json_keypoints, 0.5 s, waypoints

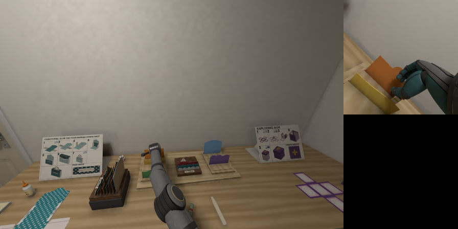R 741 205 145, 27 0 -96, 96 1 27, 23, tips 13 21 104, 17 57 105, 3 57 105. Base. Camera 32 150 743, 92 -10 -38, -11 -99 0
{"arm": {"points": [708.0, 205.0, 260.5, 719.9, 204.5, 139.2, 761.6, 205.0, 151.0], "thumb": [13.0, 21.5, 104.2], "index": [17.5, 57.4, 105.2], "middle": [3.5, 57.3, 104.7]}, "base": [0.0, 0.0, 0.000]}

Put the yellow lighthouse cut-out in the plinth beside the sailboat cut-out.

{"arm": {"points": [708.7, 203.7, 221.7, 719.8, 203.8, 100.2, 761.9, 204.2, 111.9], "thumb": [13.1, 21.2, 104.2], "index": [17.4, 57.3, 105.2], "middle": [3.5, 57.4, 104.7]}, "base": [0.0, 0.4, 0.000]}
